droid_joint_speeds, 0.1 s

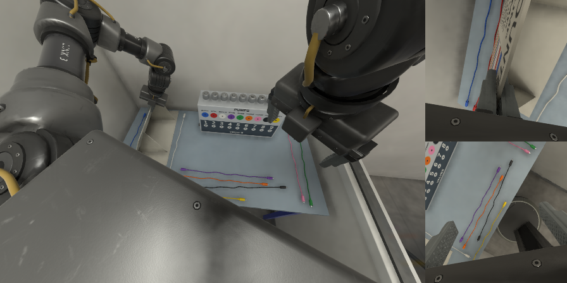R joints 149 1 -89 128 -69 39 67, 314 -39 1391, 27 -14 -95, -45 -90 0, 110. L joints 109 48 -144 99 -77 -2 -18, 424 557 1080, -21 44 -87, 38 -78 -49, 3. Torso joints 929. Base. Head 28 58. Camera 111 32 1610, 46 25 -85, 47 -88 0

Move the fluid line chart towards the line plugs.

[0.00, 0.00, -0.01, -0.01, 0.00, 0.00, -0.01, 0.00, -0.04, -0.02, 0.00, -0.04, 0.03, 0.00, -0.01, 1.00, 0.000, 0.000, 0.000, 0.00, 0.00, 0.00]
